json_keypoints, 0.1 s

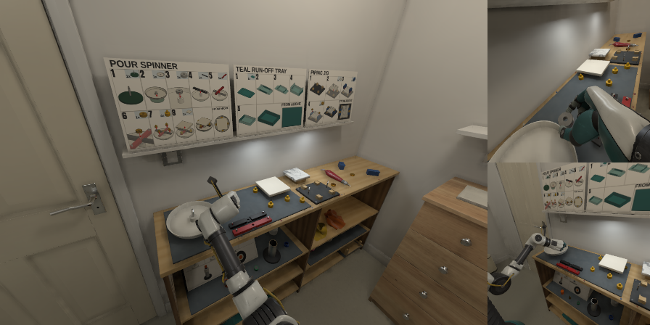R 634 -367 120, 73 12 -67, 17 -99 0, 17, tips 15 24 124, 15 66 125, 7 45 63, -10 43 56, -22 41 51. Base. Head -38 24. Camera 85 -60 618, 71 -56 -44, -61 -79 2
{"arm": {"points": [546.6, -381.9, 200.5, 631.1, -349.2, 119.6, 637.2, -385.5, 119.7], "thumb": [15.2, 23.8, 124.1], "index": [15.2, 66.4, 125.3], "middle": [6.8, 44.7, 62.5], "ring": [-10.5, 42.5, 56.1], "little": [-21.7, 41.4, 51.3]}, "base": [0.0, 0.0, 0.000], "head": [-0.655, 0.419]}

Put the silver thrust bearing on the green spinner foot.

{"arm": {"points": [572.8, -338.3, 206.0, 656.0, -304.3, 125.8, 661.6, -325.2, 125.7], "thumb": [16.3, 38.3, 120.5], "index": [17.2, 52.5, 121.4], "middle": [6.8, 44.8, 63.3], "little": [-21.0, 40.6, 51.9]}, "base": [0.1, -0.2, 0.000]}
